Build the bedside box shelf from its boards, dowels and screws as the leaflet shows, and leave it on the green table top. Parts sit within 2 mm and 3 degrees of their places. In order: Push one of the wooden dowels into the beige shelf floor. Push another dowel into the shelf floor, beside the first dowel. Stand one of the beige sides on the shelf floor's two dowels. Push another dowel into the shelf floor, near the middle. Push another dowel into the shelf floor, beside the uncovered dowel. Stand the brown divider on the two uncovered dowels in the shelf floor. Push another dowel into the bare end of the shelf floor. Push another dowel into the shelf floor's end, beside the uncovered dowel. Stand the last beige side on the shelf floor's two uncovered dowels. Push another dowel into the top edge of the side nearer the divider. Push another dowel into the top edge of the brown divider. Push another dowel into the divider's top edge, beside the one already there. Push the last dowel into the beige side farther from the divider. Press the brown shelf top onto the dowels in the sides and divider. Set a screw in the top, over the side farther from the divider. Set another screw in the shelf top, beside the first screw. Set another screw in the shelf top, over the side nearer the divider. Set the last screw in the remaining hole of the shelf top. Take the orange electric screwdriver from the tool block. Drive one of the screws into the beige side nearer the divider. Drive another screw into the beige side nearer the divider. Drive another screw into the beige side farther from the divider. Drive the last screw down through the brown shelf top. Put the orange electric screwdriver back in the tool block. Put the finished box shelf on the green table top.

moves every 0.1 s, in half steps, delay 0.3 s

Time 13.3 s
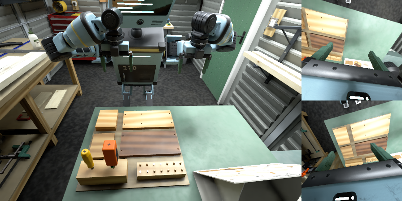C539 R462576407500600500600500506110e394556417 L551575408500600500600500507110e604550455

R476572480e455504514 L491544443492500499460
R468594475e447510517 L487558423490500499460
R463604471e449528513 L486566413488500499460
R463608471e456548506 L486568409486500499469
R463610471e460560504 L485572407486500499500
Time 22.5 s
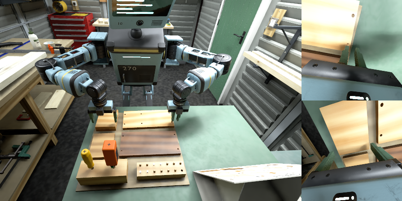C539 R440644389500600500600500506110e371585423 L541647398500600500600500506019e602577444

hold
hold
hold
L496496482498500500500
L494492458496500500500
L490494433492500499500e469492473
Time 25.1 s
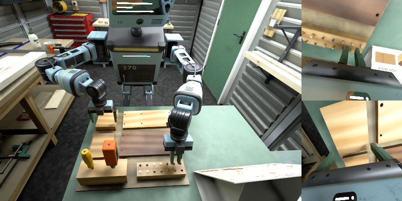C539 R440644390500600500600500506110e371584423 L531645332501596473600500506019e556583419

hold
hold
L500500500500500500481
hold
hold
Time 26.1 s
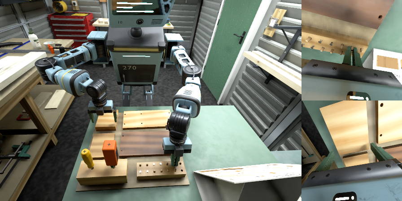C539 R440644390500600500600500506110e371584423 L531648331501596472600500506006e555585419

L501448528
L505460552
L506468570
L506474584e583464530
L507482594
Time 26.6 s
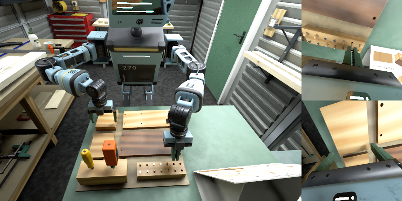C539 R440644389500600500600500506110e371584423 L531640335502596472600500506006e560580420

L508484608502500500500
L507480616
L507488622
L507498624
L507514622
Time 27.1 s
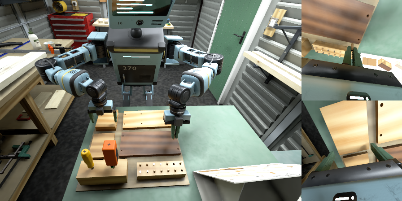C539 R440644389500600500600500506110e371585423 L532633360502596471600500506006e583572429

L507528620e546504542
L507536618e542506540
L507536618
L508534610
L505530596
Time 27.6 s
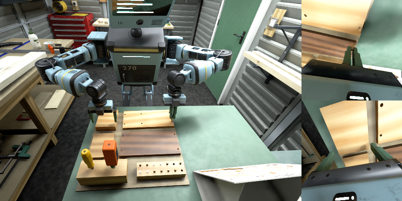C539 R440644390500600500600500506110e371585423 L534635393502596471600500506006e600571442

L504530570
L501530538
L499522514
hold
hold
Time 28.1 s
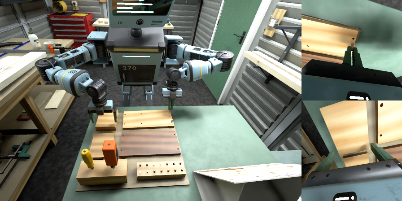C539 R440644390500600500600500506110e371585423 L535644417502596472600500506006e608575451

hold
L500504500
L500510500
L502512498
L502510496
L500510498e498496496
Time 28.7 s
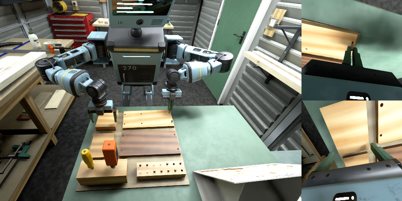C539 R440644390500600500600500506110e371585423 L535646418502596472600500506006e608577451

L500512500e498496496
L500510500e498504498
L500512500
L500508500
L500506500500500500513
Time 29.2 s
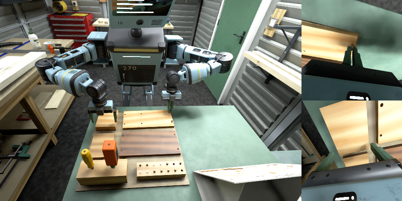C539 R440644390500600500600500506110e371585423 L535649418502596472600500506006e607578450

hold
hold
hold
L500496500502500500500
L502478502506500499500
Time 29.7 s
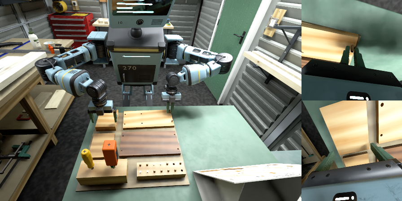C539 R440644389500600500600500506110e371585423 L535651418502596472600500506019e607579450

L504462504510500501500
L511472505520500502500
L514490505530500501500
L514500505530500501500
L511500505526500502500
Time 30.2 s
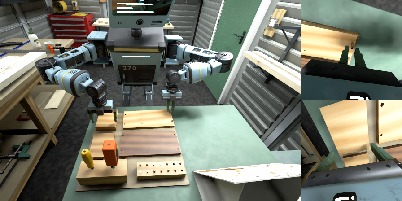C539 R440644389500600500600500506110e371585423 L536647418501597476600500506019e608576451

L506506503516500501500
L502512502506500499500
L500518500
L500518500
L500518500
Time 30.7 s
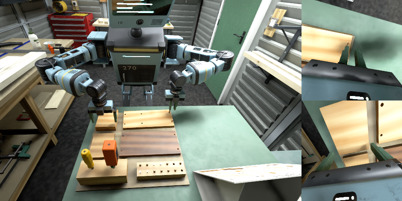C539 R440644390500600500600500506110e371585423 L539646419500600499600500506019e608575451

L500520500
hold
hold
L500502502
L502488500e500486500
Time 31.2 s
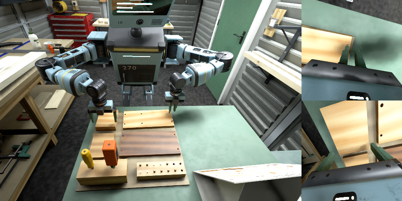C539 R440644390500600500600500506110e371584423 L539649419500600499600500506019e608577451

L501470488
L500462478
L501474484
hold
hold
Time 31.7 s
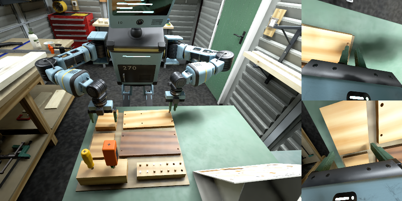C539 R440644390500600500600500506110e371584423 L539646418500600499600500506019e607575451

hold
hold
R500504502500498498500 L500486500
R501508506500498496500 L500472500
R499510508499500494500 L500478500
R499510506499500494500
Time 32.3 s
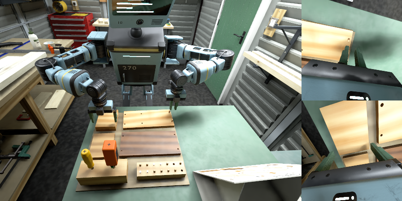C539 R440644390500600500600500506110e371584423 L539642416500600499600500506019e607573450

R498514504499498494500
R500518500499500494500
R500516500
R500510500
R504506500
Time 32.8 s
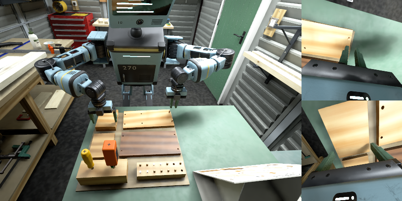C539 R440647391505600500600495507110e368586425 L539639416500600499600500506019e607572451

R506502499
R504504502500500504500
R502506500501500508500
R500510500499500510500
R500514500499500508500
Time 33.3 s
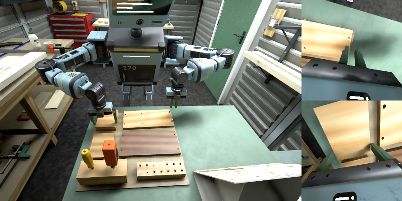C539 R441649391507600500600493507110e368588425 L539639416500600499600500506019e607572451

R498518502
R498520502
hold
hold
hold
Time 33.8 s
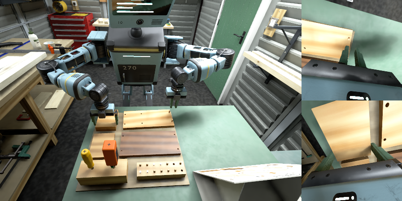C539 R441651391500600499600500507110e371588423 L539639417500600499600500506019e607572451

hold
R500506500502500500460 L486490495497494506500
R500502500502500500490 L469478491493486515517
R502480502502506500490 L453468488490476523500
R508458503506516499490 L440458485487470531500
